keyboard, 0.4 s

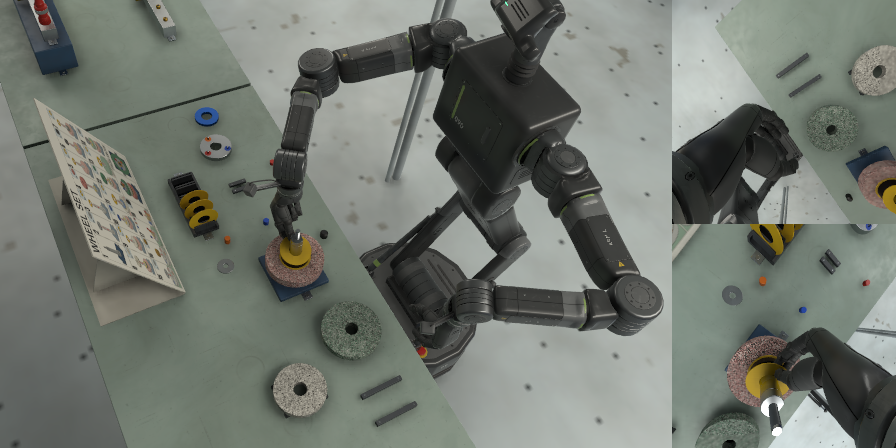R 34 1324 856, 32 75 -57, -36 66 66, 0, tips 15 41 124, 24 55 126, 6 55 125, -10 43 56, -22 42 51. L 321 1248 605, -43 65 62, -32 -76 57, 43, tips 15 -18 125, 21 -76 125, 4 -76 125, -12 -77 122, -28 -79 109. Base. Camera 2294, 9 82 56, 99 -11 0

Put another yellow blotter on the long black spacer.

R> r1 w1 thumb 0 -5 2 index 1 2 1 middle -1 3 2
